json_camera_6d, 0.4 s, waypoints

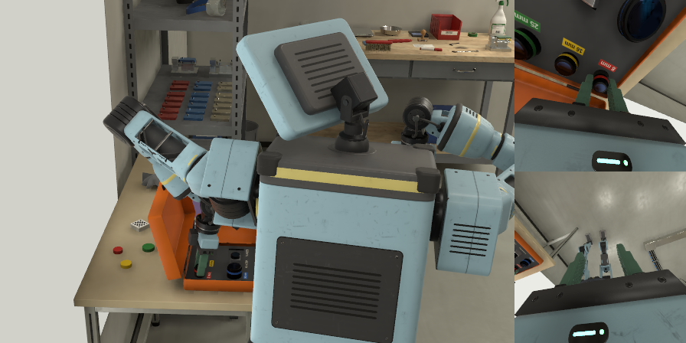R 395 44 1748, -3 91 41, 98 10 -17, 58. L -158 264 1829, -20 91 38, 24 42 -88, 27. Base. Camera 1052, 3 -91 -41
{"right": {"position": [0.395, 0.044, 1.748], "rotation": [0.193, -0.402, 0.895, 0.981, 0.102, -0.165], "gripper": 0.058}, "left": {"position": [-0.158, 0.264, 1.829], "rotation": [0.951, 0.081, 0.299, 0.240, 0.416, -0.877], "gripper": 0.027}, "base": [0.000, 0.000, 0.000]}

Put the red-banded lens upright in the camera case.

{"right": {"position": [0.395, 0.044, 1.748], "rotation": [0.193, -0.401, 0.895, 0.981, 0.102, -0.165], "gripper": 0.058}, "left": {"position": [-0.158, 0.271, 1.832], "rotation": [0.951, 0.080, 0.299, 0.240, 0.417, -0.877], "gripper": 0.022}, "base": [0.000, 0.000, 0.000]}
